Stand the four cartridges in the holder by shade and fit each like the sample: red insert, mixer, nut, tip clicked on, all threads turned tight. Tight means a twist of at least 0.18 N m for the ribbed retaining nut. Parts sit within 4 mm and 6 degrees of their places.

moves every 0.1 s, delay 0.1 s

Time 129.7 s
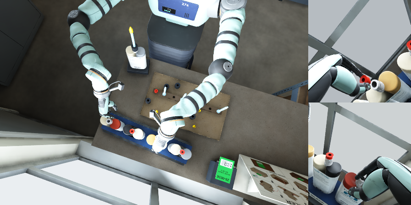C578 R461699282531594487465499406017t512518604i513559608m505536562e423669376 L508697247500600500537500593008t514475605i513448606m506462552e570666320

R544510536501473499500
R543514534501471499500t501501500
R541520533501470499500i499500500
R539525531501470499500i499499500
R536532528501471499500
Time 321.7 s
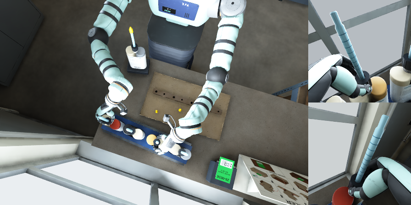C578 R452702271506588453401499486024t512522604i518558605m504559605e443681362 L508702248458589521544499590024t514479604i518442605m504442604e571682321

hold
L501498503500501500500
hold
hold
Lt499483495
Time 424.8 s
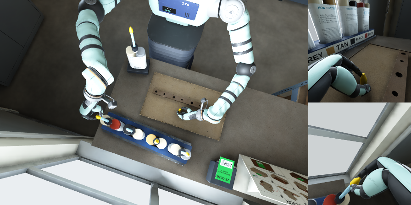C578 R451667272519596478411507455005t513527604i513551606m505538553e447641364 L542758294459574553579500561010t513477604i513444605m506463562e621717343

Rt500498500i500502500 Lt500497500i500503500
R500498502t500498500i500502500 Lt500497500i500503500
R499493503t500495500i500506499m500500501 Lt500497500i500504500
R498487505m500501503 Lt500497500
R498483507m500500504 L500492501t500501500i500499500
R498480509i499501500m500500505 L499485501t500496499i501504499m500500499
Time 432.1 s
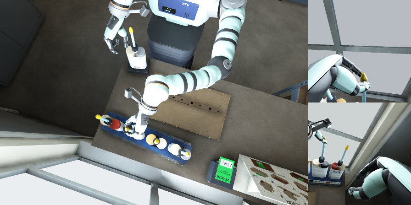C578 R475644329518596477422500438014t513520605i513558605m505536562e428617400 L480668261434574487480500598007t514474604i513446605m506462552e567663321

L509489503
L517480504t499503500i500498500m500501504
L520477505t499503500i500498500m500501505
L519479505m500500505
L512487504t499502500m499500505
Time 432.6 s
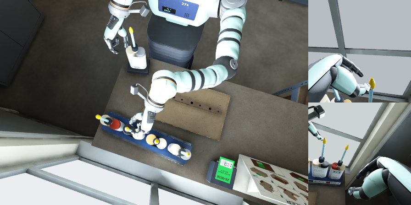C578 R475644329518596477422500438014t513520605i513558605m505536562e428617400 L487660262434574487480500598012t514478604i513443605m506463556e572661320

L504495502m499500505
Lm500500502
Lm500500502
hold
Rt512506500i500507501m500501503
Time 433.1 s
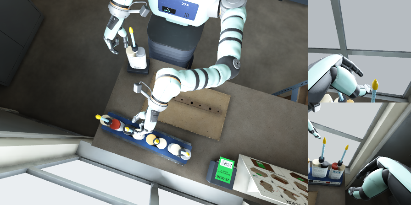C578 R475644329519596477422500438014t513520605i513558605m505536562e428617400 L488658262434574487480500598013t513479604i513442605m505463561e574660320

Rt532520494i500528498m499510527
Rt541537481i503549487m497546543
Rt530548468i506547480m497583523
Rt503550462i509533480m500581494
hold
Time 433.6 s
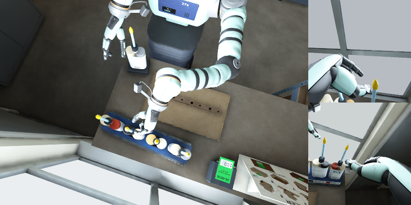C578 R475644329518596477422500438030t560570574i518613589m502612600e428617400 L488658262434574487480500598013t513479604i513442605m505463562e574660320

Rt489516488i504507493
Rt493505498m500505495
Rt496502500i501500499 Li500499500
Ri501500500 Lt512496500i500491500m500500504
Rt501500500i500499500 Lt533479493i501469497m499491527
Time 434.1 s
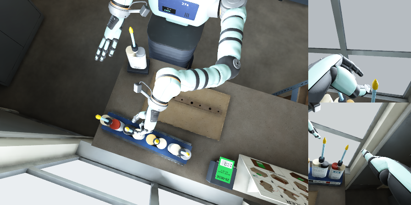C578 R475644329518596477422500438024t547587563i522618585m503629586e428617400 L488658262434574487480500598014t514479604i513441605m505463562e574660320

Ri500503497 Lt541463481i504452487m498455543
Rt501500500 Lt529451468i506454481m499417523
Lt501450462i508471482m500419494
Rt498501500i500500499 Lt491467474i506485487
Rt499500500i500500499 Lt493486488i504492492
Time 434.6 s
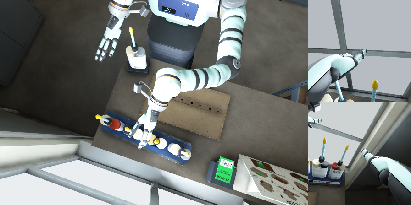C578 R475644329518596477422500438025t549587562i522620583m503629586e428617400 L488658262434574487480500598026t556422569i520385587m504381594e574660320

Rt499500500i500500499 Lt494495498m500495495
R501499499t499500500i500502497 L502499500t496498500
R502503490499498501500 L507500497498501498500
R503507479498495503500 L512502493497502496500t499500500
R505512466497491505500 L518505488496503494500t501500500
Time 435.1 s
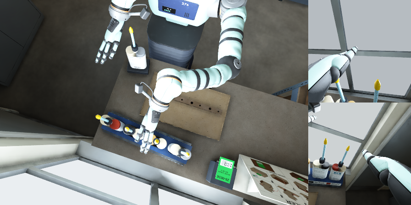C578 R475646324517596477424498435024t546587562i522618585m503629586e429619396 L491659261436576486482503598025t547413562i523379581m504372586e575660319

R506515457495488507500 L522506484494504492500t499500500
R506517452493486509500 L526507481491505489500
R505518450492483510500 L528507480489506485500
R506518451492481510500 L529508480488507484500e516500498
R505518451491480511500 L529508480487507483500
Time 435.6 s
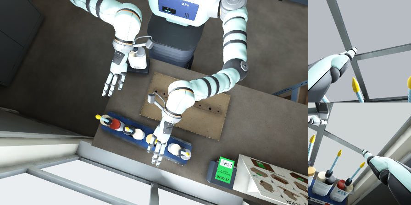C578 R478655300510595471444482419024t546587562i522618585m503629586e431629383 L503664251451585480493520598025t546413562i523379581m504372586e581662318

R505519451491480511500 L528507480487507483500
R505519451491481511500 L528508481487507483500
R505519450491481511500 L528509481487507484500
R505518450491482511500 L528509480489506485500
R505517453492484509500 L526507482491505488500
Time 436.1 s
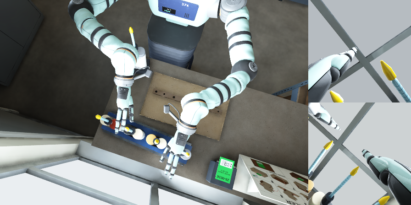C578 R481666269503591459486460410024t546587562i522618585m503629586e438649367 L522670237478590462518542589025t546413562i523379581m504372586e592664318

R504516456494487507500 L523506485493504491500
R503512465495491505500 L518504489495503494500
R502508476496494503500 L512503493497502496500
R501503488497497502500 L506501497
Ri500499500 L502498501499500499500
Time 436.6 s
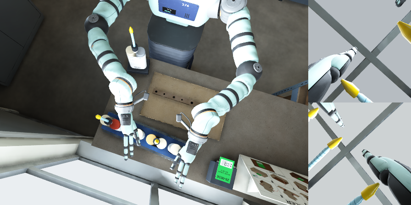C578 R483673252502588453503453412024t546587562i522618584m503629586e448656359 L530673231485588456527547584025t546413562i523379581m504372586e597666318

Ri501502497
L499498502
hold
R500500501i500503496 L499500501
R500505501 L498505500
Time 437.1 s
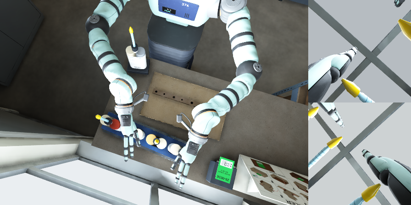C578 R483673252502588453503453412024t546587562i522618585m503629586e448657359 L530673231486588455527547584025t546413562i523379581m504372586e597666318

R499511501 L496510499
R499511502 L497510500
R500507502 L499508501
R500504502 L500505502
R499503501 L501502503
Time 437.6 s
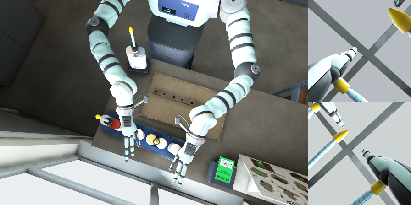C578 R483678251502588453503453412024t546587562i522618585m503629586e448659359 L529678230486588455527547584025t546413562i523379581m504372586e596668318

R498503500 L501502504
R498504499
L500502501
R498504499
R499506499i500499500 L499504499
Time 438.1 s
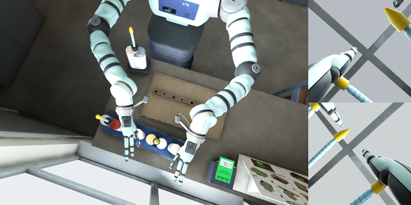C578 R482678251501588453504453412024t546587562i522618584m503629586e448660359 L530678231486588455527547584025t546413562i523379581m504372586e597669318

R499508498i500502497 L498507499
R499510497 L498510498
R499512497 L499512497
R499512496
hold
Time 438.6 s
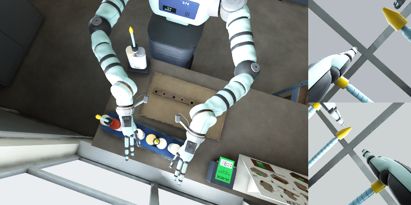C578 R482680252501588453504453412024t546587562i522618585m503629586e449661358 L530679231486589456528546584025t546413562i523379581m504372586e596669318

hold
hold
hold
hold
hold
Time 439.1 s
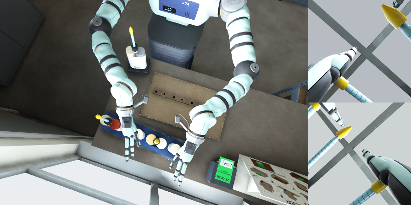C578 R482680251501589454504454411024t546587562i522618585m503629586e450661358 L530680231486589457528546585025t546413562i523379581m504372586e595669318

L499502498
L499497498
L499497496
L499499495
Ri500499500
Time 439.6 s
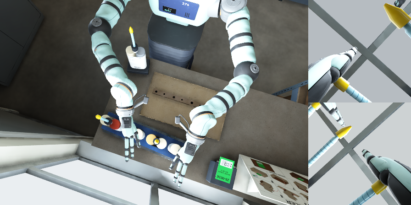C578 R482680251501589454504454411024t546587562i522618585m503629586e449661358 L530680230486589456527546584025t546413562i523379581m504372586e595669318

Ri501502497 L499500499
L499502499
L499505499e499499500
Ri500503496 L499507499
L499508498
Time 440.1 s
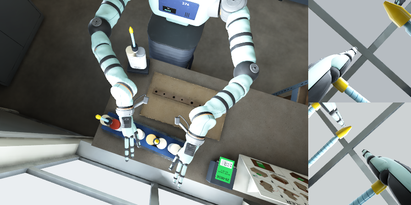C578 R482680251501589454504454411024t546587562i522618585m503629586e449661358 L530680229486588455527547584025t546413562i523379581m504372586e595669318

hold
hold
hold
R499496498 L499496498
R498485499 L499484499
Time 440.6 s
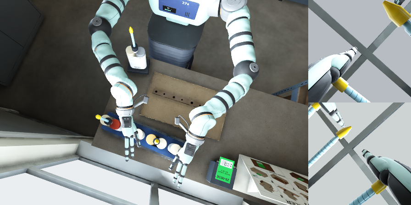C578 R482680251501589454504454411024t546587562i522618585m503629586e450660358 L530680229486589456528546584025t546413562i523379581m504372586e594668318

R495476502498499499500e496487504 L495476503
R490473510499497499500 L489472511
R477479519499495500500 L475479519
R464490524499493500500 L462489524
R456500524500491499500i500499500 L455499523
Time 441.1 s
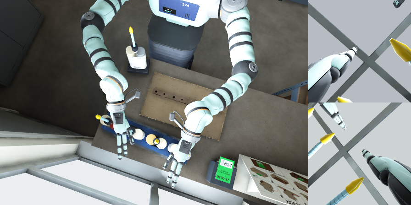C578 R473670256505588453510452413024t546587562i522618584m503629586e439656364 L519670235486588455527547584025t546413562i523379581m504372586e588663318

R456506522500491499500i500502497 L455505521
R466507517500494500500 L465507516
R477505513501496500500 L477505512
R490502508 L490502508
hold
